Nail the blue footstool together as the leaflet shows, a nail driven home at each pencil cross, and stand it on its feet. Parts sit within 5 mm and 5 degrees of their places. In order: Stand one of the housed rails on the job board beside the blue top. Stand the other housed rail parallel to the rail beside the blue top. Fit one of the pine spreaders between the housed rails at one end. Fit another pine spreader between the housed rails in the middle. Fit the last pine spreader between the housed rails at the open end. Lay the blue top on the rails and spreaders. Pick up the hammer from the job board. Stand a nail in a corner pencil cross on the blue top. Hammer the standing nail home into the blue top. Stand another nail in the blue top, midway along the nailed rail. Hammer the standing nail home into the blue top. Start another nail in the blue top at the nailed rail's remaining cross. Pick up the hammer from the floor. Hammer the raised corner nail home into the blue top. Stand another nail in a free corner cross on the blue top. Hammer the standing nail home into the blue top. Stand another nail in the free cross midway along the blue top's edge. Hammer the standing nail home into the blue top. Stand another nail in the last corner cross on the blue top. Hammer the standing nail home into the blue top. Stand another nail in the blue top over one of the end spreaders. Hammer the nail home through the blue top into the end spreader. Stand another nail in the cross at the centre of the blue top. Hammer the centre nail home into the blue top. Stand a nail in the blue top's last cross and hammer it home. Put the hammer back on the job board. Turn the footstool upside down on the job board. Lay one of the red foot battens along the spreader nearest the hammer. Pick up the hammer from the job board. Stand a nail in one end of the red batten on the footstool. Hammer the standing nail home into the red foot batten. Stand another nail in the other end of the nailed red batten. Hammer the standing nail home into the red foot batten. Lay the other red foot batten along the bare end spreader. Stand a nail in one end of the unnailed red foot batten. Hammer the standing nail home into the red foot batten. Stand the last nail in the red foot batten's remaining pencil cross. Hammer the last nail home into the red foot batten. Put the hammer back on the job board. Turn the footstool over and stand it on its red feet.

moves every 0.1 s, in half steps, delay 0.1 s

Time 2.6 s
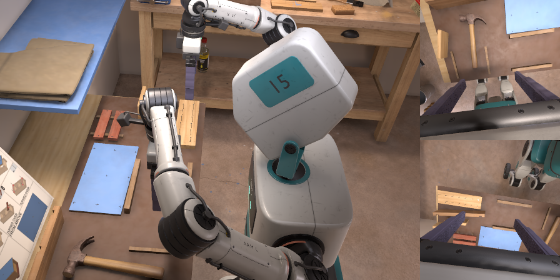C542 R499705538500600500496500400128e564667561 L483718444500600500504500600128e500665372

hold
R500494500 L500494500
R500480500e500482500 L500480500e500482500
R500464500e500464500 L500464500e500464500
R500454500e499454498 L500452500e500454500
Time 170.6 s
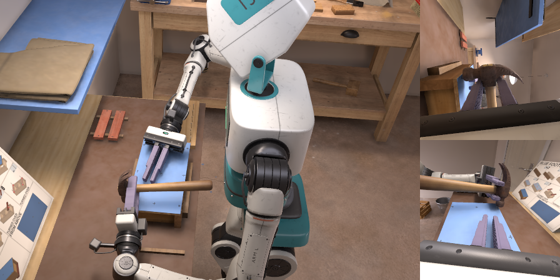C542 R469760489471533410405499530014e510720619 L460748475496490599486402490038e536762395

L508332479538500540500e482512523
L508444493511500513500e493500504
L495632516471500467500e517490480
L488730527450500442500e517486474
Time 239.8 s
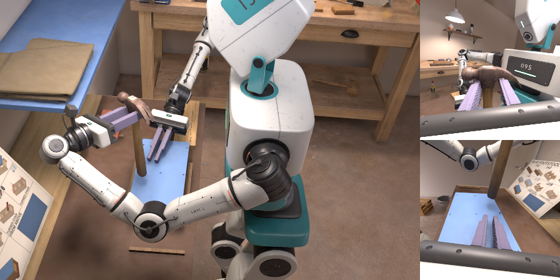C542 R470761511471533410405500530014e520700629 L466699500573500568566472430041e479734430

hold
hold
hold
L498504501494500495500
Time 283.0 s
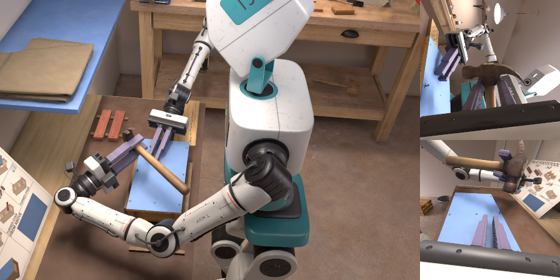C542 R470761511471533410405500531014e520700629 L466727499571472565479404481031e487746426

L509728529424500499500
L501546504485500499500e501500496
L495354483546500500500e498496492
L489334478556500497500
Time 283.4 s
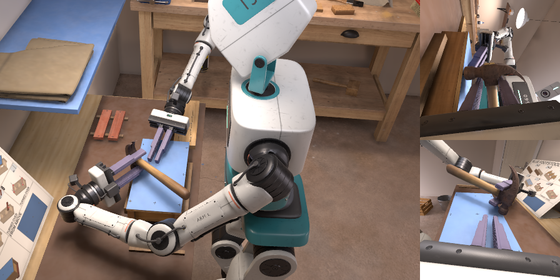C542 R471761511471533410405500530014e520700629 L467743501571483569478402498030e488747426

L499444490515500501500
L507634517454500500500
L511728528422500500500
L501546504485500499500e501500497
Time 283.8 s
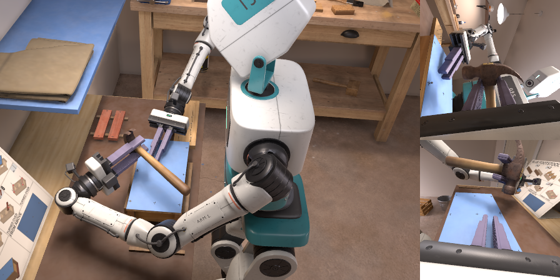C542 R470761511471533410405500531014e520700629 L467746502571486569479402503031e487746427

L495356483546500500500e499498496
L487334479556500497500
L499444490515502501500
L507632517456500499500
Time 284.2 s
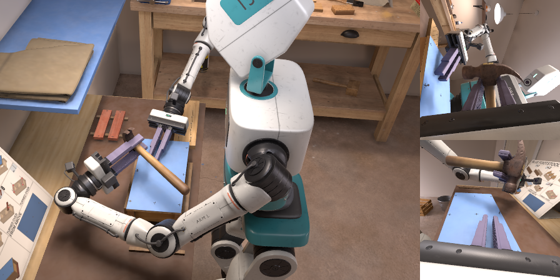C542 R470761511471533410405500531014e520700629 L466727500571472565479404481031e487746426

L511728528424500499500e503502497
L503546503485500499500e501500496
L492356482546500500500e499500498
L487334479556500497500e497500503
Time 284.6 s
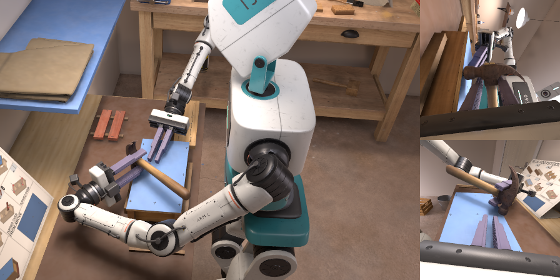C542 R471761511471533410405500530014e520700629 L467743501571483569479402498030e488747426

L499444490515502501500
L507632517454500500500
L510728526422498500500
L503546503487500498500e503502495
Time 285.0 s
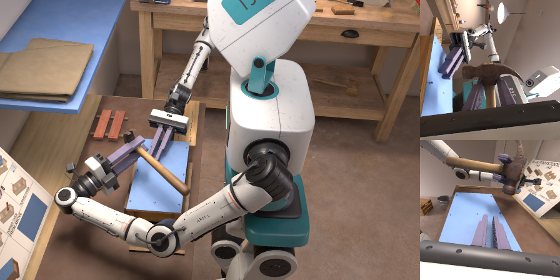C542 R470761511471533410405500531014e520700629 L467746502571487569479402503031e488746426

L495354483546500500500e497498499
L488334481554500498500e497500505
L499444490515502501500e496494501
L507634517456500499500e502502493
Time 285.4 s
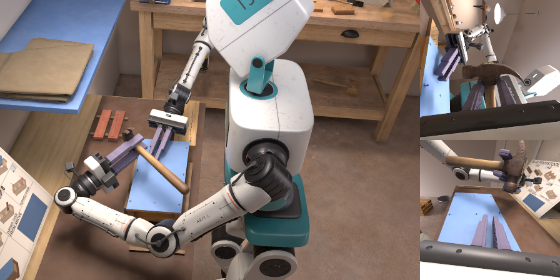C542 R470761511471533410405500531014e520700629 L466727500571472565479404481030e487746426

L508730527424500499500e503502497
L501546504485500499500e503502497
L494354481546500500500e501500497
L489336478554500500500
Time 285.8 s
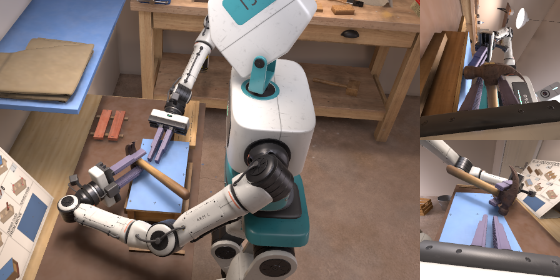C542 R471761511471533410405500530014e520700629 L467743501571483569478402498030e488747426

L499446490515502501500
L507632517456500499500
L511728528424500499500
L503546503485500499500e503502495
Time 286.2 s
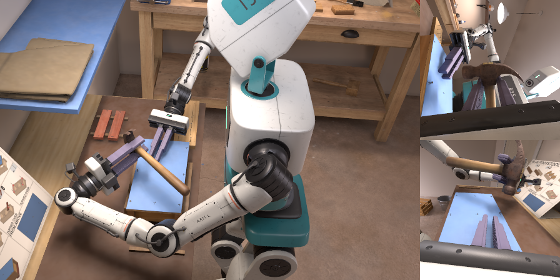C542 R470761511471533410405500531014e520700629 L467746502571486569479402503031e487747427

L495354483544500501500e500498494
L487334479554500498500e496498501
L499444490515500501500
L507634517456500499500
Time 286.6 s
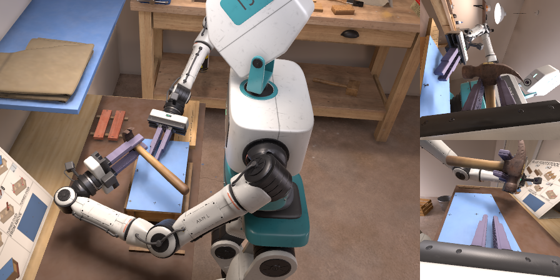C542 R470761511471533410405500531014e520700629 L466727499571472565479404481030e487746426

L511730528424500499500
L501546504487500498500e501500497
L495362483543500503500e496494493
L488378483532502521500
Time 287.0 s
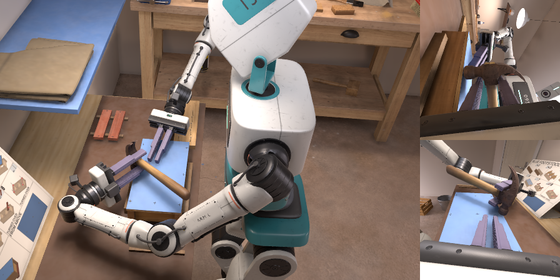C542 R471761511471533410405500530014e520700629 L467743501571483569479402498030e488747426

L498496492484500543500
L499544498474498531500
hold
L498500501499500503500
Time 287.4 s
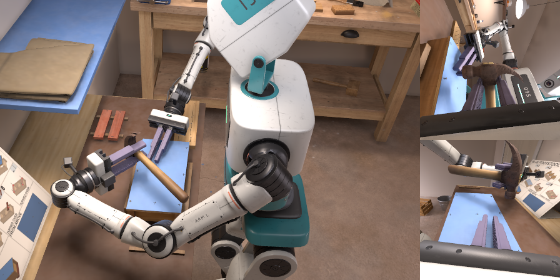C542 R470761511471533410405500531014e520700629 L466737500573500568500400500030e485742422

hold
L500484500506500506500
L501420502536500533500
L501356502567500560500
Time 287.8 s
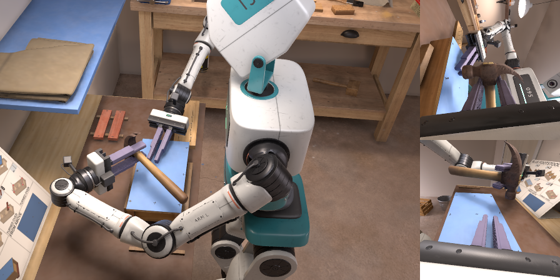C542 R470761511471533410405500531014e520700629 L466735500573500568505400495030e484741422

L500354500581500575500
L500388500583500576500e480474523
L500412500582502575500e483478526
L498424501577500570500
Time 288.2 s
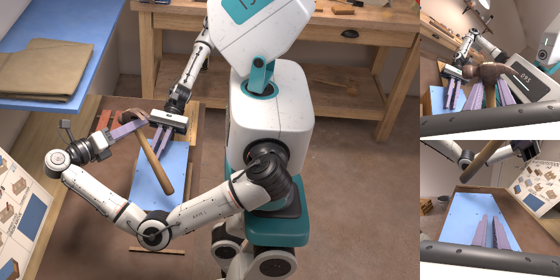C542 R470761511471533410405500531014e520700629 L466706500573501568554438443030e480735427

L498454501547500544500
L500484500517500514510
hold
hold
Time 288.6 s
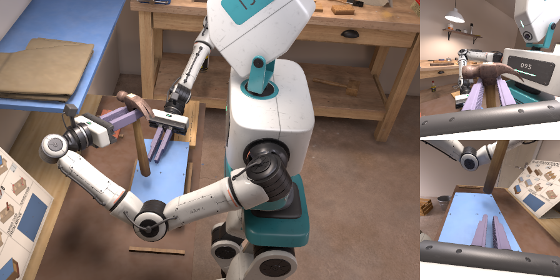C542 R470761511471533410405500530014e520700629 L466698500573500568566473430031e479734430

hold
L498498501500500500460
hold
hold
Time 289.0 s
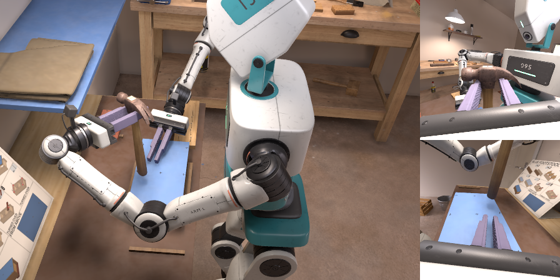C542 R470761511471533410405500531014e520700629 L466698500573500568566473430041e478734430

hold
hold
hold
L500504500494500494500
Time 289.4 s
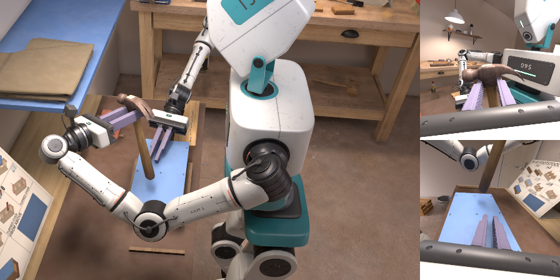C542 R470761511471533410405500531014e520700629 L466698500573500568566473430031e478734430

L500532500464500467500
L500562500434500437500
L498582501421500424500
L498596501419500423500
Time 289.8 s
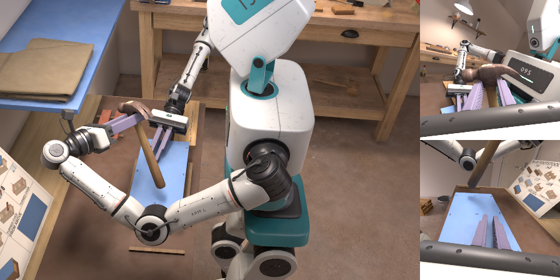C542 R470761511471533410405500530014e520700629 L466708500573500568550433446031e481737426

L498630501417500424500
L500650500423500430500e520524483
L501604497453500456500
L499536498483500486500
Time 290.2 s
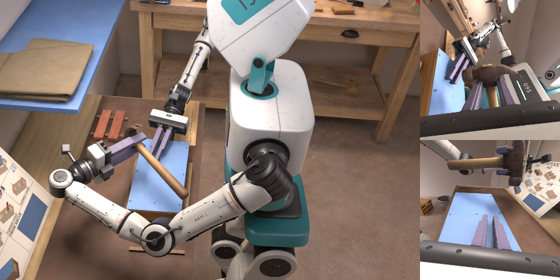C542 R470761511471533410405500531014e520700629 L466736500573499568502400497031e485742422

hold
L501496502
L500490500506500498500
L500454500532502483500
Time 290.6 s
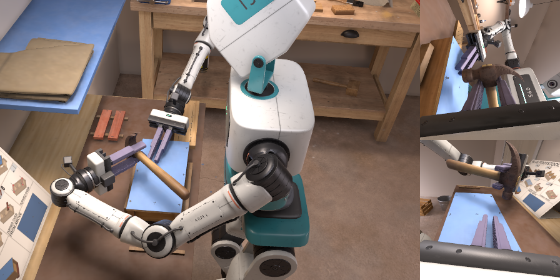C542 R470761511471533410405500531014e520700629 L466737500573500568500400500031e485742422

L499422498556502472500
L499440498541502478500
L501502502508500491500
L506642519453500498500
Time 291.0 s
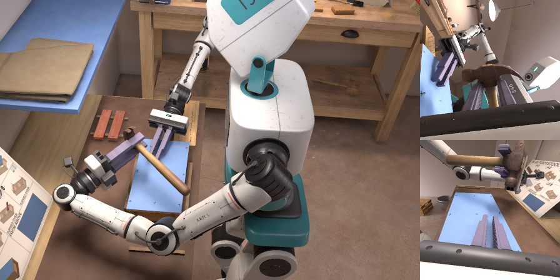C542 R470761511471533410405500531014e520700629 L466726500572471563486405472031e487746428

L511732528422500500500e501502496
L501546504485500499500e500500494
L492354482545498503500e500500494
L487334479554500500500e497498503
